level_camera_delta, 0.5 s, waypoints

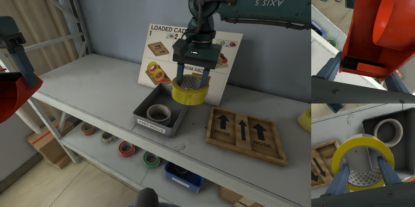R 105 233 363, -1 100 -1, -89 0 45, 57. L -319 163 272, 0 100 -8, -100 0 -6, 75. Base. Head -3 40. Camera 414, 0 64 76, 100 0 0

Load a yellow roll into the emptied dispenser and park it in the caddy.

R501499500500500500505 L500499500500500500485 B500501496 E500500
